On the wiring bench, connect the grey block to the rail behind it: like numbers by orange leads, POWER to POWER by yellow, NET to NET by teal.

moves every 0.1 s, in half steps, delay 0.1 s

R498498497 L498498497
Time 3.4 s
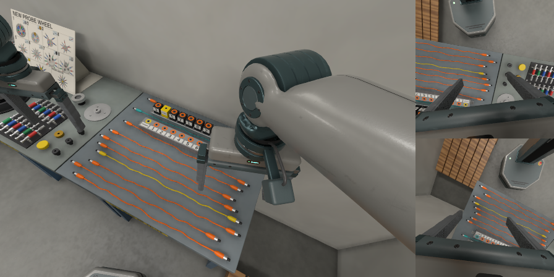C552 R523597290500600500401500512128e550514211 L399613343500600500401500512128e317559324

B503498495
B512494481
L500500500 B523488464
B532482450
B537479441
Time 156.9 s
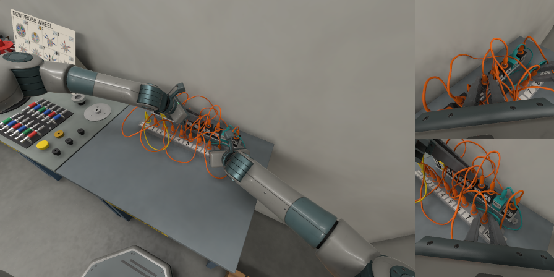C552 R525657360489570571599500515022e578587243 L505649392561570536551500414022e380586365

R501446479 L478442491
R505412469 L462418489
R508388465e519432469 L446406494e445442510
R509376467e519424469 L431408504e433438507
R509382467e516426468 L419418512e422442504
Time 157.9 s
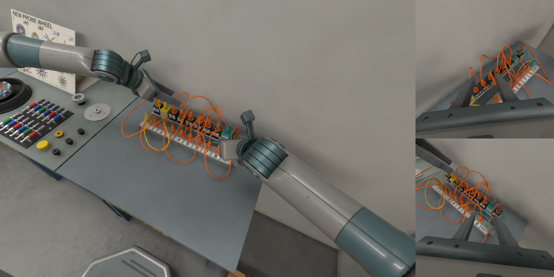C552 R530624346490570571599500514060e584568229 L477624394561570537551500414060e354570366

R517482443 L387484505e396486472
R514488456 L413488503
R509492472 L443492500
L470496501
R501498493
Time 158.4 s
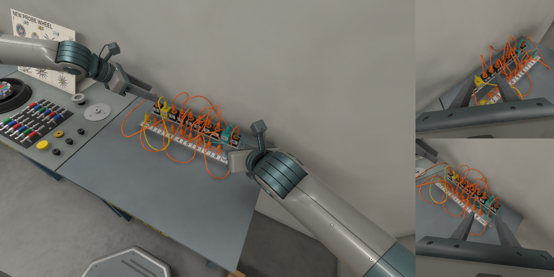C552 R533621337490570571599500515060e586567217 L459621395561570537551500414060e333567360

hold
hold
hold
hold
hold
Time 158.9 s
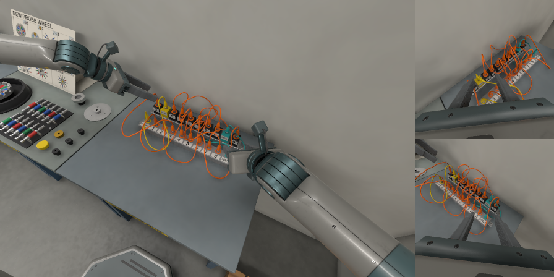C552 R534621336489570571599500515060e586567216 L457621396561570536551500414060e332567360

hold
hold
hold
hold
hold
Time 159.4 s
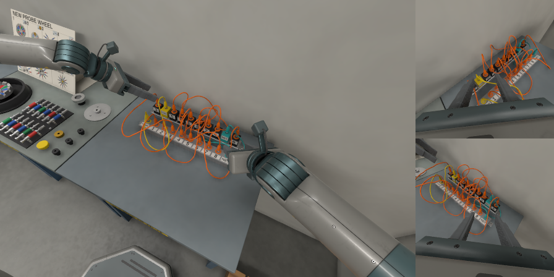C552 R534621336489570571599500515060e586567216 L457621396561570536551500414060e332567360

done
